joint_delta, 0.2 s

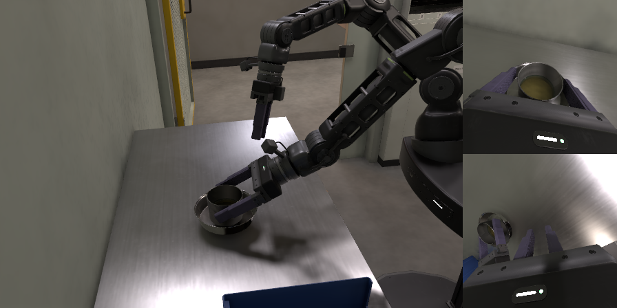R joints 34 34 57 90 -42 63 60, 596 -147 1023, 23 23 -94, -47 -82 -32, 26. L joints -47 49 -39 105 16 -20 -1, 718 46 956, 86 -8 -50, -9 -100 0, 102. Torso joints 544. Camera 750 789 1514, -7 -86 -50, -99 11 -5

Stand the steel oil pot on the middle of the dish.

L495496497505501500499500
